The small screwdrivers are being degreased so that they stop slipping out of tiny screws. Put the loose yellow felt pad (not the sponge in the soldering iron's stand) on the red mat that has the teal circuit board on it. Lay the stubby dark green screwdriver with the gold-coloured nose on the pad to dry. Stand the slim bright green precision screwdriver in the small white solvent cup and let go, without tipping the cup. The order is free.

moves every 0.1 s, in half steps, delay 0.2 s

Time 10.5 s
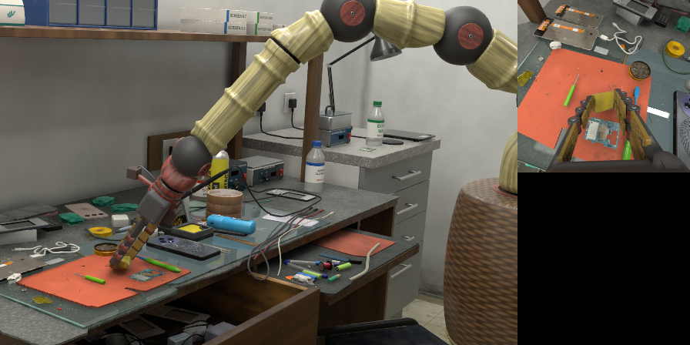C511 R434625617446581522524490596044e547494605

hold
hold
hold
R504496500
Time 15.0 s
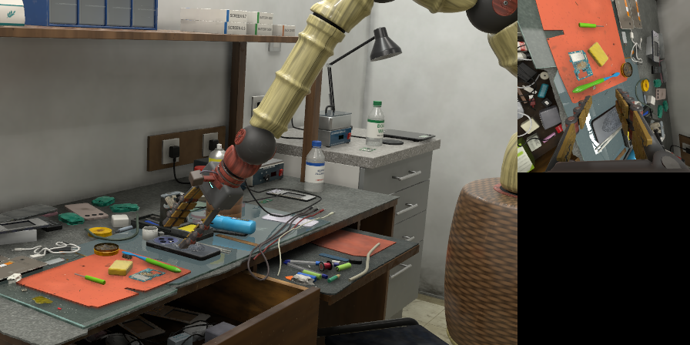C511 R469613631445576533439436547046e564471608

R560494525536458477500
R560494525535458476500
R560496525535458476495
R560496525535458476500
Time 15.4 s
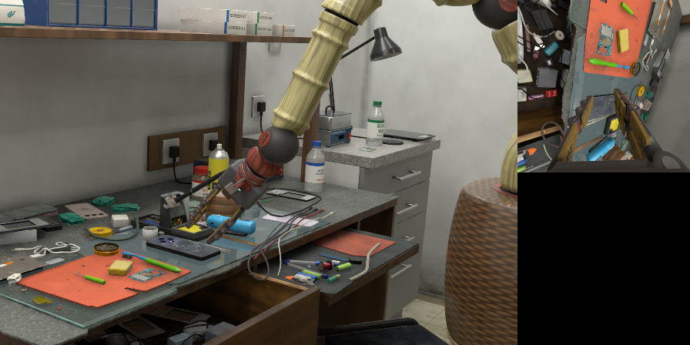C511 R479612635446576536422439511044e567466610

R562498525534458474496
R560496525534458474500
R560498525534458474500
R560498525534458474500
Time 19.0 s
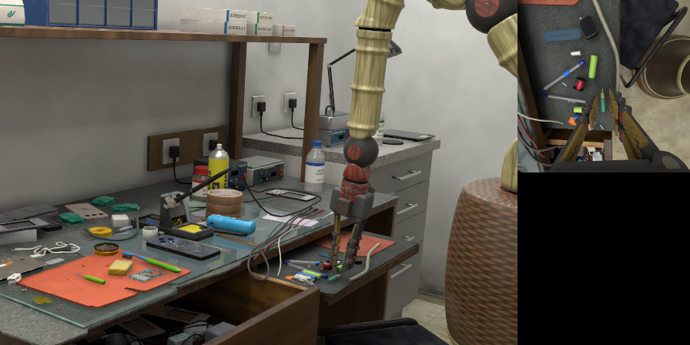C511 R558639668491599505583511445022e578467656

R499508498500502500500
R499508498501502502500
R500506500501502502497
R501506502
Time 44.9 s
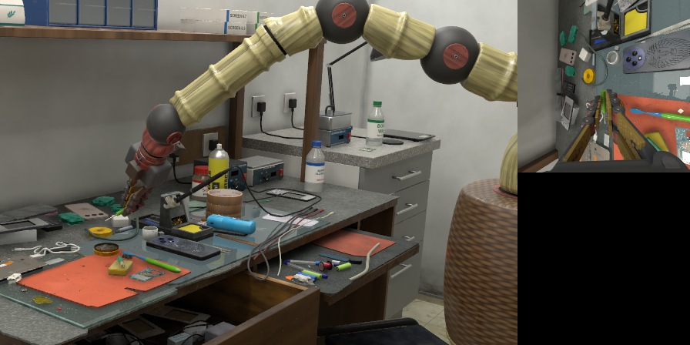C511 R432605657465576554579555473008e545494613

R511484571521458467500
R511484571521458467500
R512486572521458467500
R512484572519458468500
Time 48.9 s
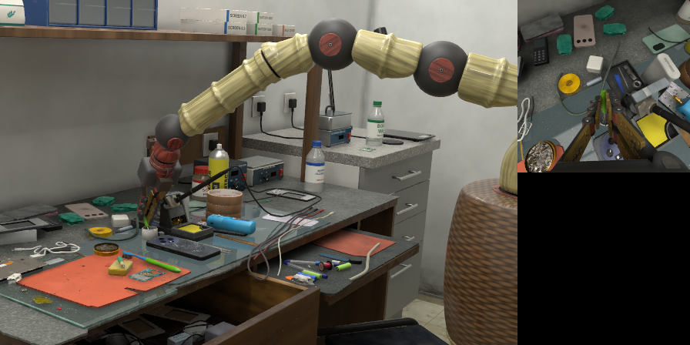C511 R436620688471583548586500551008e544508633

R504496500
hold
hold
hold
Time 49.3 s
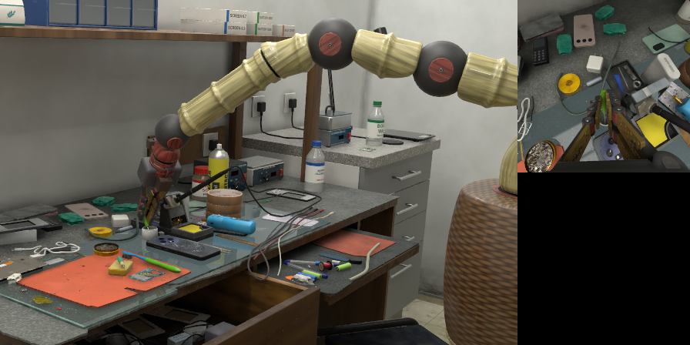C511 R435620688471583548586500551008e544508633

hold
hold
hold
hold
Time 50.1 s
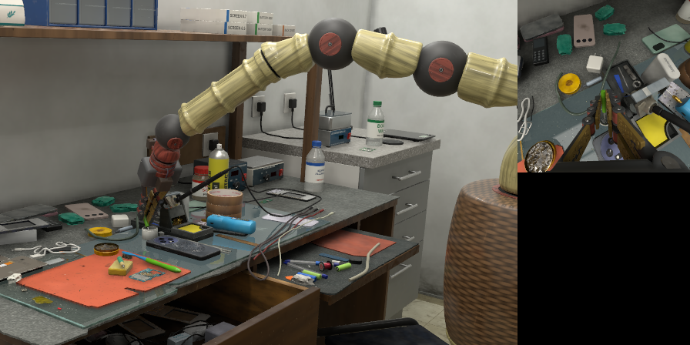C511 R436620688471583548586500551008e544508633

R504496500500500500515
hold
hold
hold
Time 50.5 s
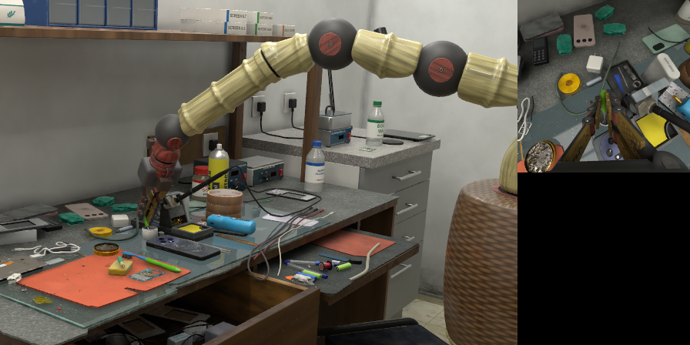C511 R436620688471583548586500551008e544508633

hold
hold
hold
hold
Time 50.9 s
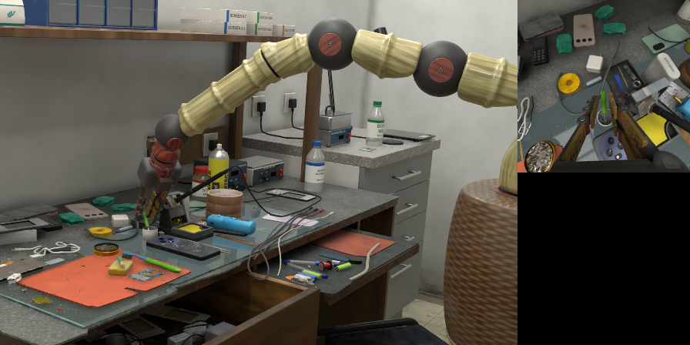C511 R436620688472583548586499551023e544508633

hold
hold
R503494501
hold
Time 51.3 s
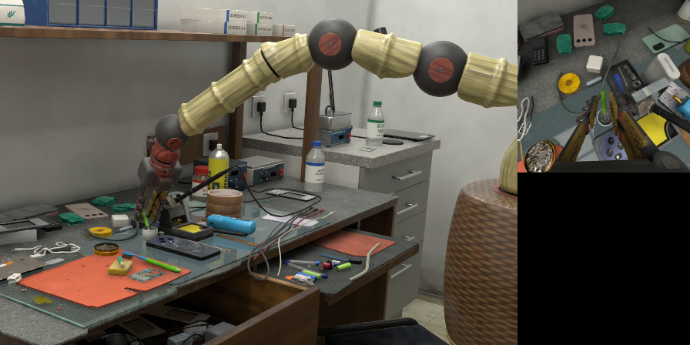C511 R436620688472583548586499551024e544508633

hold
R505492497
R511478490
R517458480500500500519
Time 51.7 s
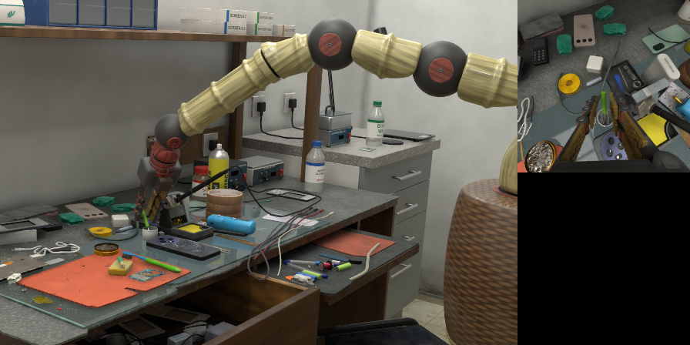C511 R435620688472583548586499551023e544508633

R530434471
R542414467500500500538
R548406467
R547408469500502500540
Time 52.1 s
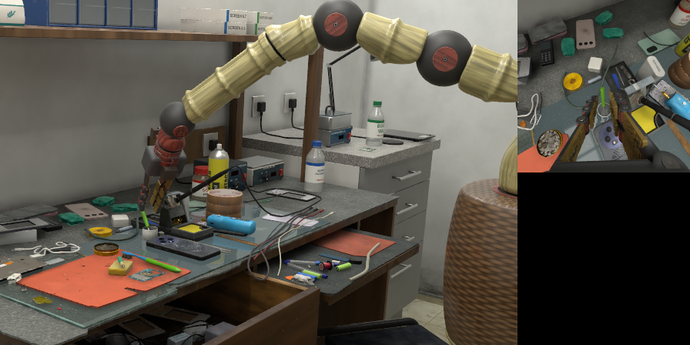C511 R442605681471582549586500552024e548492630

R537430476499502498540
R526454485499500498539
R514478493
hold
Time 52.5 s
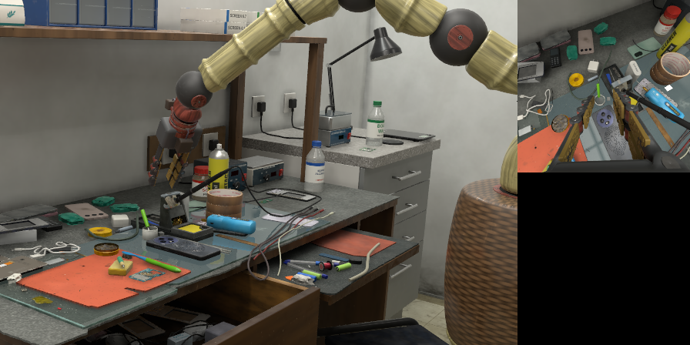C511 R448593677471582548586500552048e555476627

hold
hold
hold
hold
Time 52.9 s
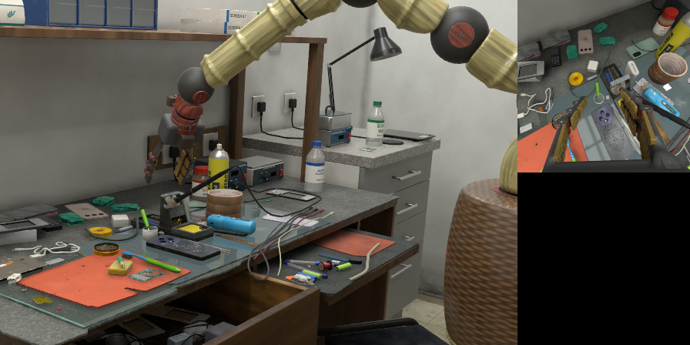C511 R449592677471583548586500552070e555475626

hold
hold
hold
hold
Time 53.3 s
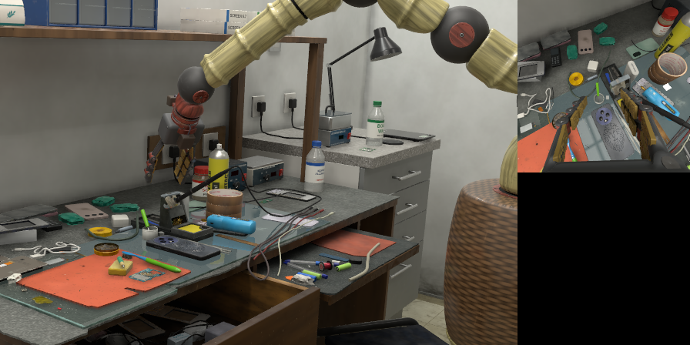C511 R449592676471583548586500551070e555475626

hold
hold
hold
hold
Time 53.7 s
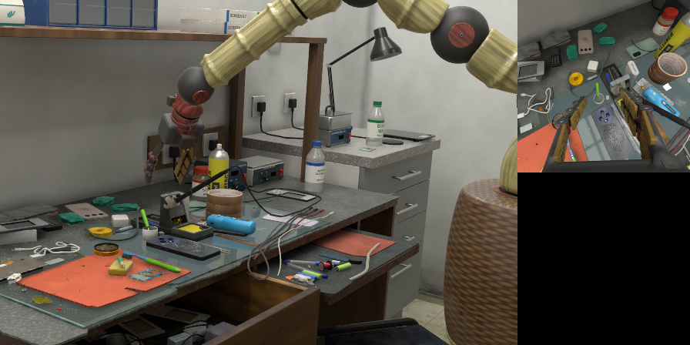C511 R449592676471583548586500551070e555475626

hold
hold
hold
hold
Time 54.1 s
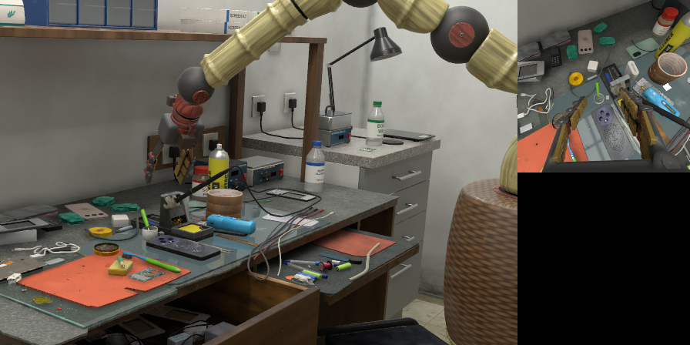C511 R449592676471583548586500551070e555475626

done
